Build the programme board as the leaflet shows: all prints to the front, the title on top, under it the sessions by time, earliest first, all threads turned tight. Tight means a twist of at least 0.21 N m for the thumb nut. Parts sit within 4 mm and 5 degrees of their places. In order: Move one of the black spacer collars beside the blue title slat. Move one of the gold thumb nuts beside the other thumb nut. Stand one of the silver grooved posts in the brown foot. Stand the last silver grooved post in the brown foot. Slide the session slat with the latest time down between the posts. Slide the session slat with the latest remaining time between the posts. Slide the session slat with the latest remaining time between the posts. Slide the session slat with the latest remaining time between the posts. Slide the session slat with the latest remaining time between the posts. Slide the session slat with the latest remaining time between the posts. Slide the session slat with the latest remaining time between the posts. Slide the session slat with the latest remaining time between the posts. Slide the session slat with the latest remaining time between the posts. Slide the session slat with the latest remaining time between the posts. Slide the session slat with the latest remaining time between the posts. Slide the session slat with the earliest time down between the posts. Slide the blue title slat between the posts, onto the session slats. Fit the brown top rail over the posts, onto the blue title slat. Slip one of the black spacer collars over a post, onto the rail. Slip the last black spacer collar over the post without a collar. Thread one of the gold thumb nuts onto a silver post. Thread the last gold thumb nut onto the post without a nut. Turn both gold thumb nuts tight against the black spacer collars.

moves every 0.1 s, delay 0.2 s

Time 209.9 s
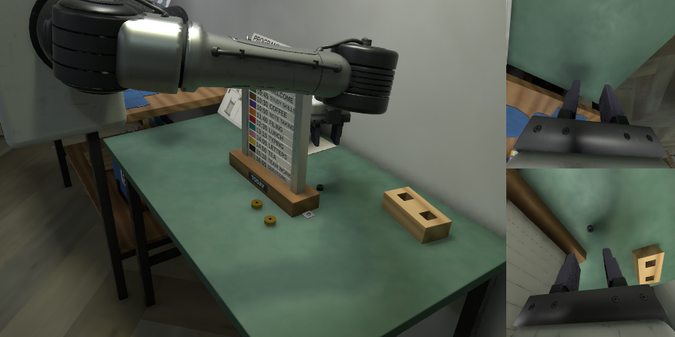C530 R542625491500600500599500517039e538558412 L444611545500600500442500418034e372548580

R500521500e500522500 L500521500e500522500
R500521500e500521500 L500521500e500521500
R500520500e500520500 L500520500e500520500
R500517500e501518499 L500517500e500519500
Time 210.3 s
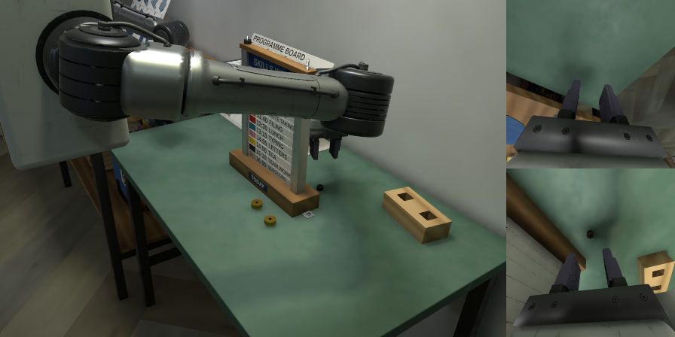C530 R542635491500600500599500517039e538570412 L444622545500600500442500418034e372559580

R500512500e501515499 L500512500e499516500
R500507500 L500507500e499510500
hold
hold
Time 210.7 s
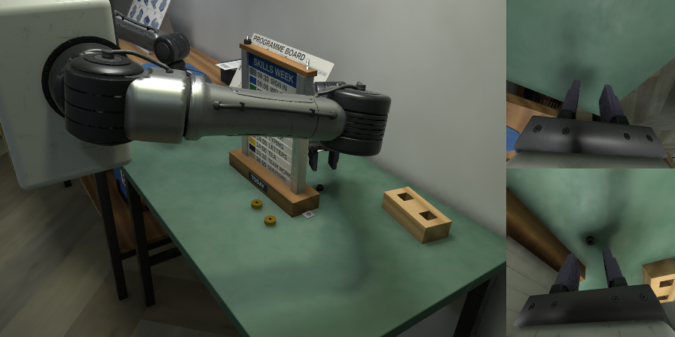C530 R542641491500600500599500517039e539575411 L444628545500600500442500418034e371565580

R500509499
R500519498
R499529498
R499533499
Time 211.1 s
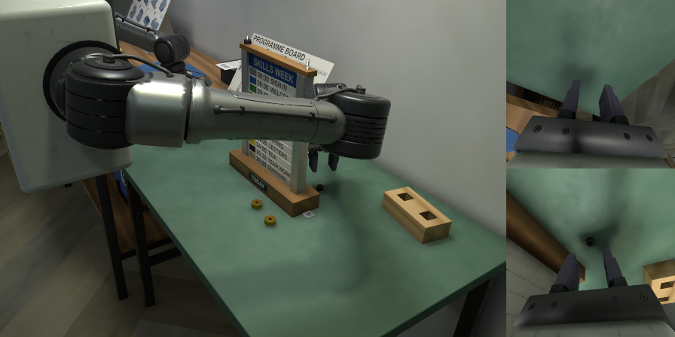C530 R542642491500600500599500517039e538576411 L444628545500600500442500418034e371566580

R499528499
R500519499501501500500
R500510499
hold
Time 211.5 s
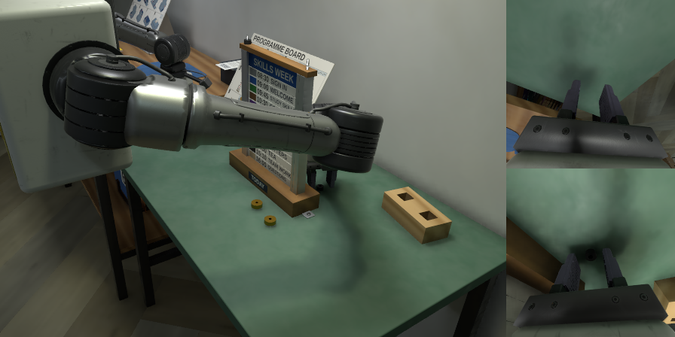C530 R542655490500600500599500517039e537583412 L443628545500600500442500418034e371566580

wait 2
R501500500500500500461
hold
R500500500
hold
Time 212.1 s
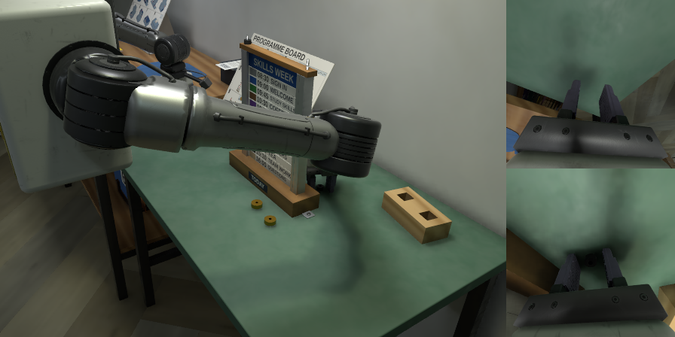C530 R542657490500600500599500516039e536585412 L444628545500600500442500418034e371566580

hold
hold
hold
hold
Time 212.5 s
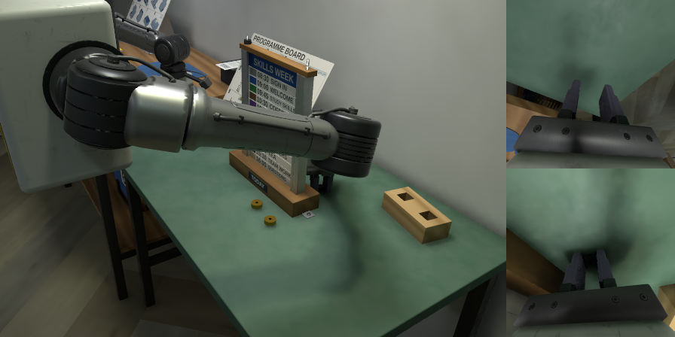C530 R542657490500600500599500516018e536585412 L444628545500600500442500418034e371566580

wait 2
R500498500 L500498500
R500493500e501491502 L500493500e500493500
R500486500e500483502 L500486501e500486500
R501479501e500477502 L501480501e500479500
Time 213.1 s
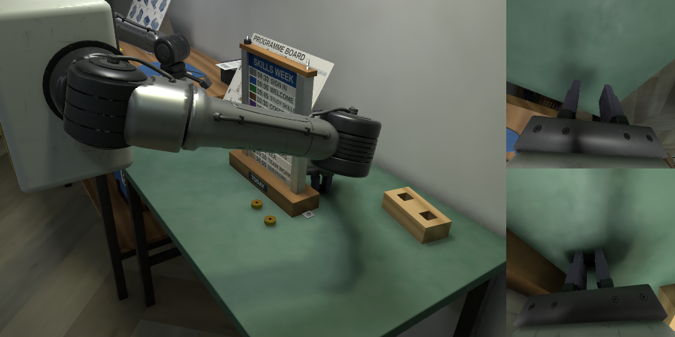C530 R542657490500600500599500516017e536585412 L444628545500600500442500418034e371566580

R501474501e500476501 L500475500e500476500
R500472500e501475500 L500472500e500475500
R500473500e501475499 L500473500e499476500
R500477500e500478500 L500477500e500478500
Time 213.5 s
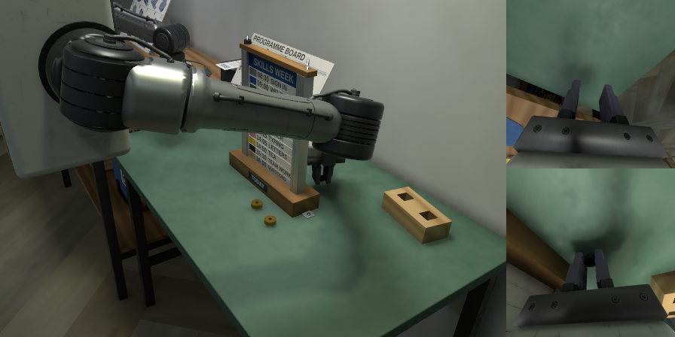C530 R542647490500600500599500516017e537573412 L444618545500600500442500418034e371555580

R500478500e500478501 L500478500e500478500
R499478500e500478500 L500478500e500478500
R500479500e500478501 L500479500e500478500
R500480500e500479501 L500480500e500478500
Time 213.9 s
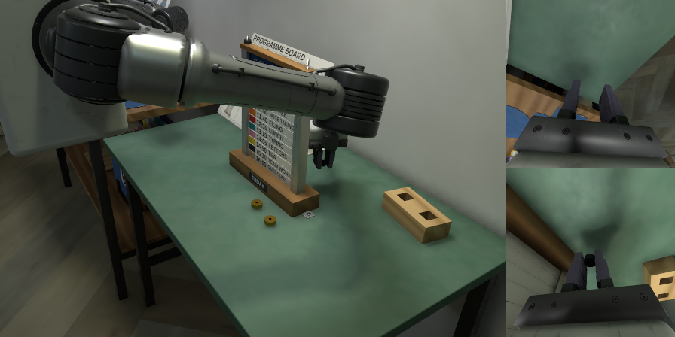C530 R542638490500600500599500516017e537566412 L444609545500600500442500418034e371548580

R500479500e500479501 L500480500e500479500
R500482500e499481501 L500482500e501480500
R500488500e499485501 L500488500e501484500
hold
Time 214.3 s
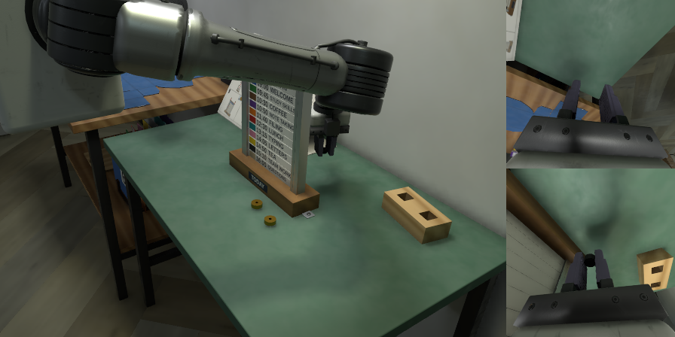C530 R542628490500600500599500516017e537555412 L444599545500600500442500418034e371537580

hold
hold
hold
L500499500
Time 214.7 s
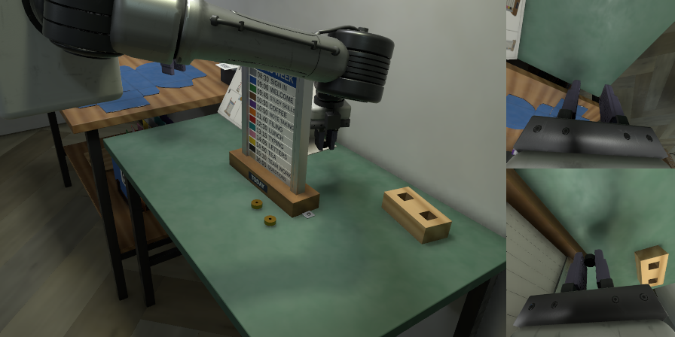C530 R542626490500600500599500516017e536553413 L444598545500600500442500418034e371535580

R500496499 L502501497500499500516
R501487498 L508506489500496500500
R502474497 L516512478500492500500
R504458496 L526519466500487500500
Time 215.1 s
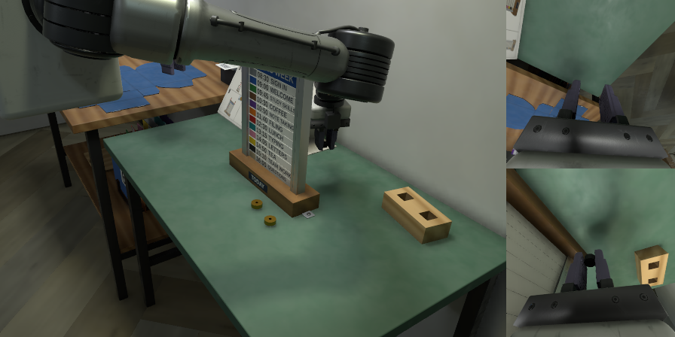C530 R542626490500600500599500516017e536553412 L444597545500600500443500418034e372535580

R504448494 L532524458500483500500
R504442492499500500500e508468488 L534526453500482500500
R502441491e507466488 L534526452500482500500
R500440490e506466486 L534527453500481499500
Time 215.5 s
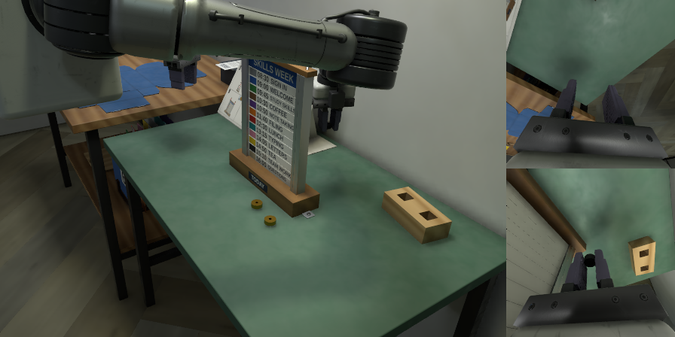C530 R543607488500600501599500516017e540541407 L455606530499600500461500408050e396545579

R499441487e504469484 L535527453500481499500e558529475
R497442484e503471482 L535527452500481500500
R493444482e502472481 L535526452500482500500
R481452479e501476480 L534528452500482500500
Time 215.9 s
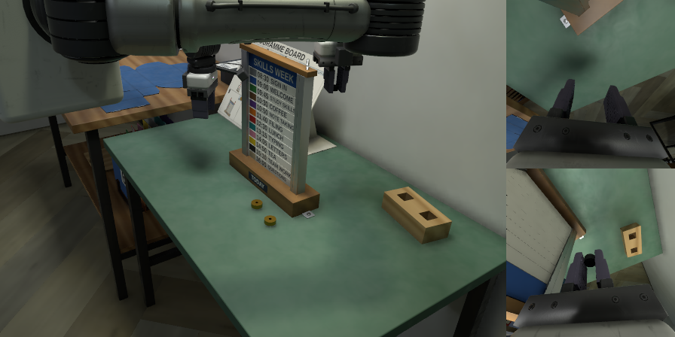C530 R543581483500600500599500516017e542528400 L470618510500600500487500401050e421557569

R469459478e500477480 L533527452500481499500
R461470479 L534527453500481499500
R463482482 L534526454500482499500
R477495491 L533525457500483499500
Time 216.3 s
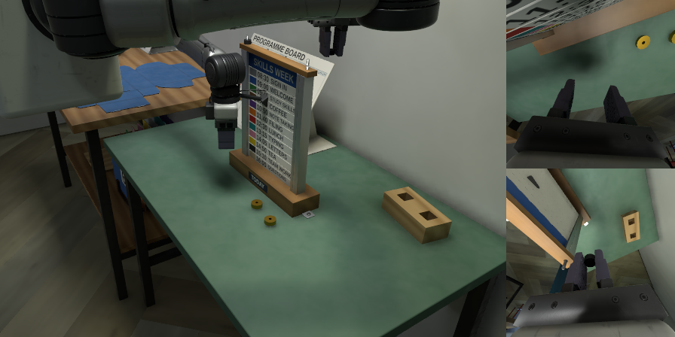C530 R534562474501600500599499516017e543518392 L485629490500600500515500401050e440570552

R491503498 L528522462500485500500
L521517472500488500500
L514511483500492499500
L506505493
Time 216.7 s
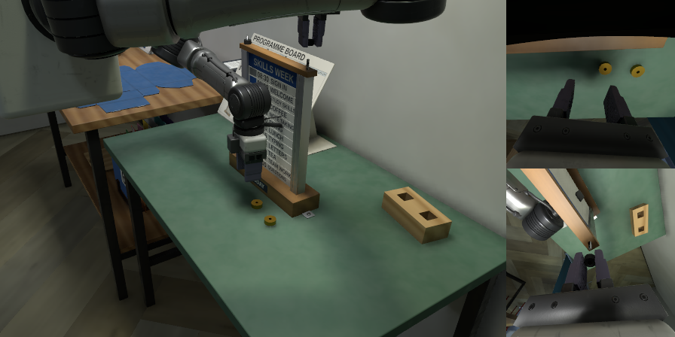C530 R526560470500600500599500516017e543518391 L497638474499600500535501406050e448578537

hold
hold
hold
hold
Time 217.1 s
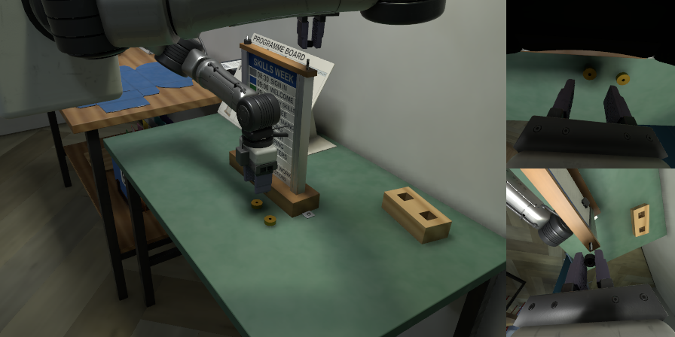C530 R526560471500600500599500516017e543518391 L501641469500600500542500409050e451580532

hold
hold
R500507501
R500514501
R500515501
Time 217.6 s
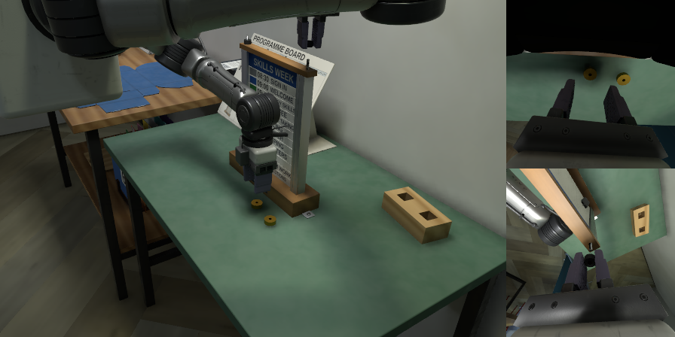C530 R526560471500600500599500516017e543518391 L501641469500600500542500409050e450580532

R500511500
R500508500
R501507500
hold
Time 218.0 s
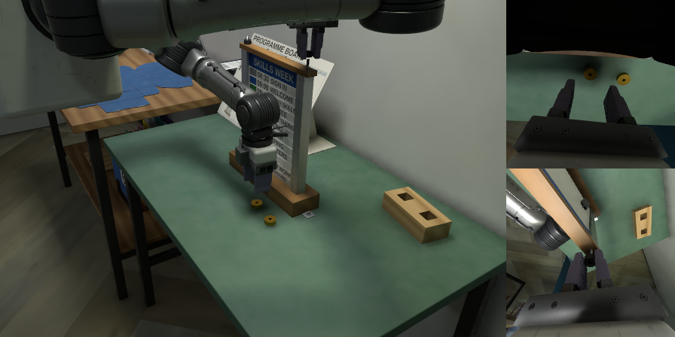C530 R526566471500600500599500516017e543521391 L501641469500600500542500409050e450580532

hold
R499503499
hold
L500500500
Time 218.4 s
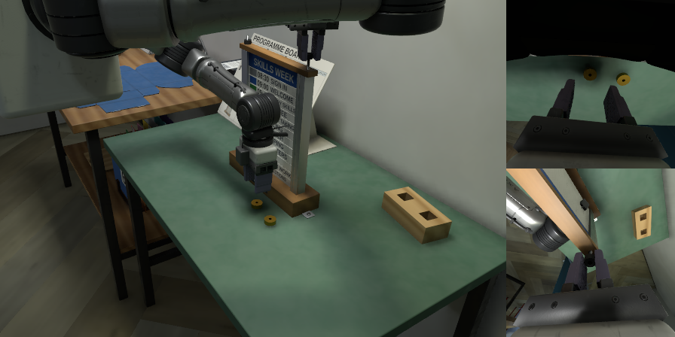C530 R526566471500600500599500516017e543522391 L501641469500600500542500409050e450580532

R500502499
R500495499
R500488500500502500500
R500486500500511500500
R500489500500521500500e499490500
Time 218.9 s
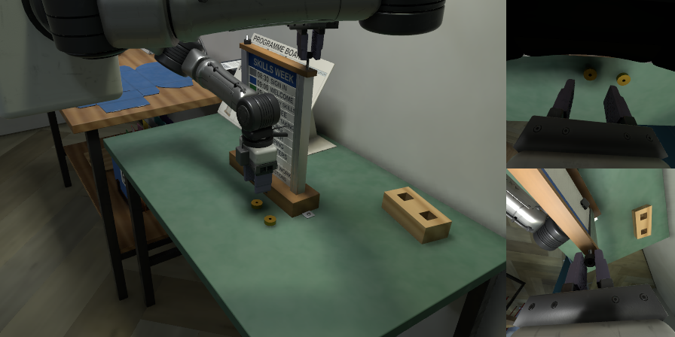C530 R526565471500600500599500516017e543521391 L501641469500600500542500409050e450580532

R500492500500529500500e499490500 Le502497501
R500493500500533500500
R500494500500536500500
R500495500500536500500
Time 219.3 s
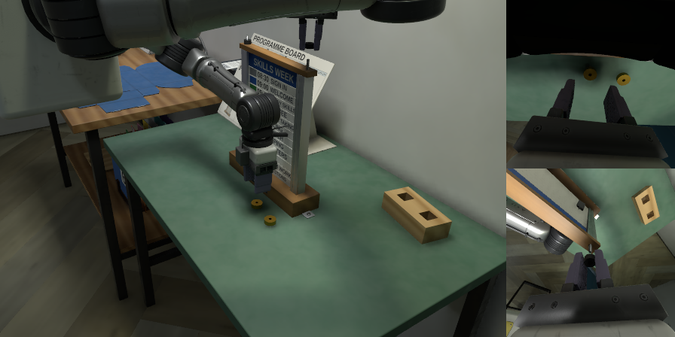C530 R526561471500600500599500483017e543518391 L501641469500600500542500409050e451580532

R500498500500534500500
R500502500500531500500
R500504500500523500500e500498499
R500504500500515500500e500498499
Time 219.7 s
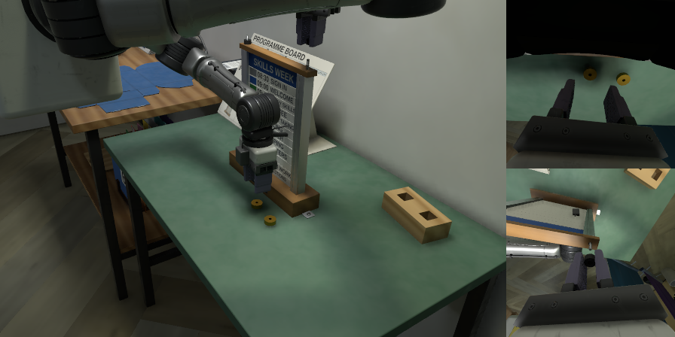C530 R526559471500600500578500437017e542516391 L501641469500600500542500409050e451579532

R500501500500508500500e500499499
hold
hold
hold
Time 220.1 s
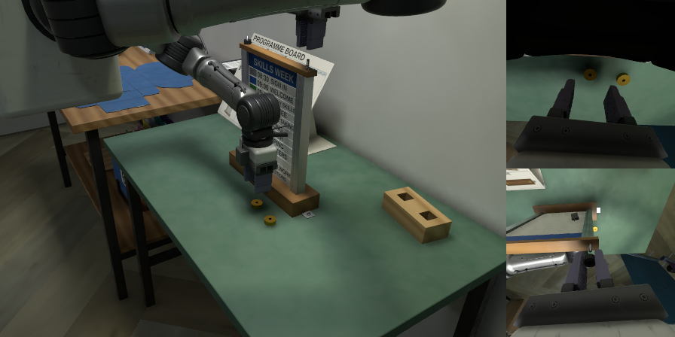C530 R526560471500600500564500423017e542516391 L501641469500600500542500409050e451579532

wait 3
R498507499
R497513498500501500500
R497514498
R499511499
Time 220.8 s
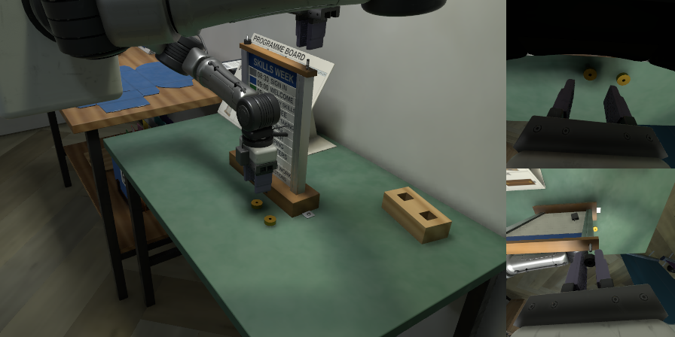C530 R526561471500600500564500423017e542516391 L501641469500600500542500409050e451579532

R500509500
R500507500
R500504500
hold
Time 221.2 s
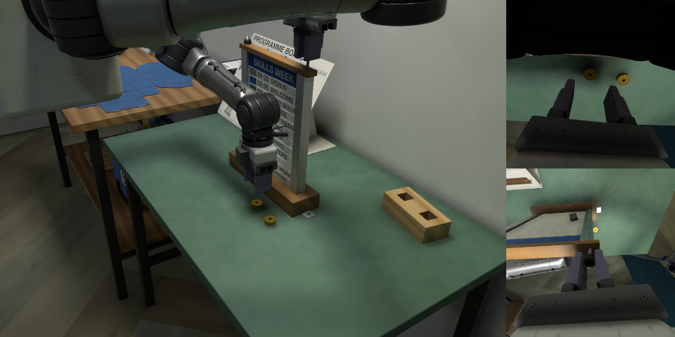C530 R525566470500600500563500422017e543519390 L501641469500600500542500409050e451579532

R500500500
hold
R500501500
R500505500
R500509500
R499510500
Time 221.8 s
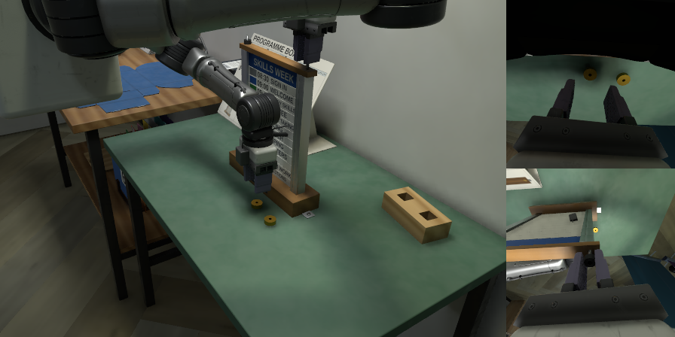C530 R525567470500600500563500423017e543520390 L501641469500600500542500409050e451579532

R499509500
R500505500
hold
hold
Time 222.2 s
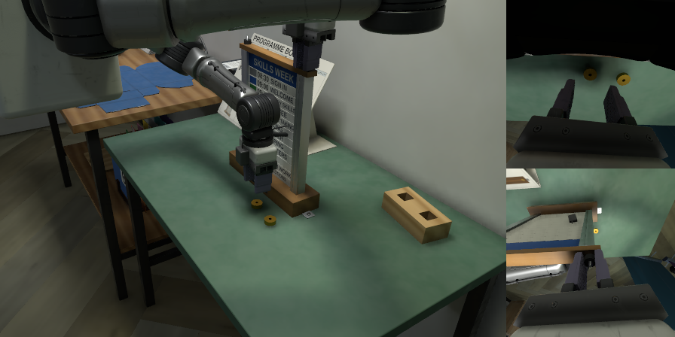C530 R525572470500600500563500423017e543522391 L501641469500600500542500409050e451579532

hold
L500509501
L500519501
L500529501
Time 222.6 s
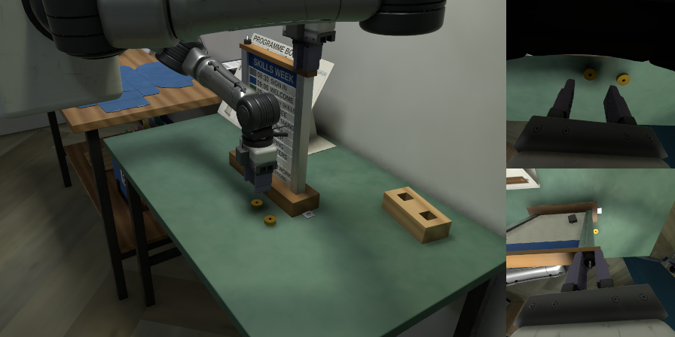C530 R525572470500600500563500423017e543522391 L501641469500600500542500409050e451579532

L500532500
L500528501
R500501500 L500520500
L501510500
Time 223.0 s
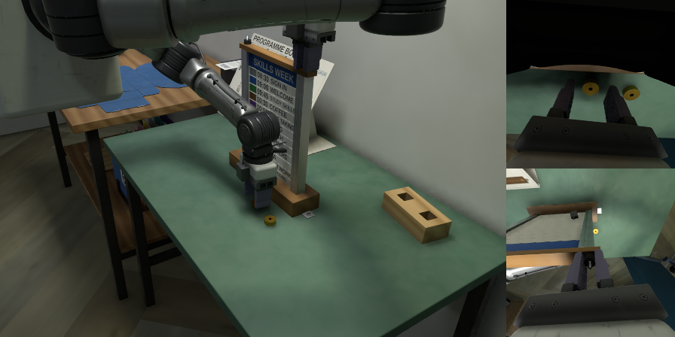C530 R525572470500600500563500423017e543522391 L501653470500600500542500409050e449584529

hold
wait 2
R500501500500500500533 L500500500500500500460
L500500500500500500460
L500500500500500500460
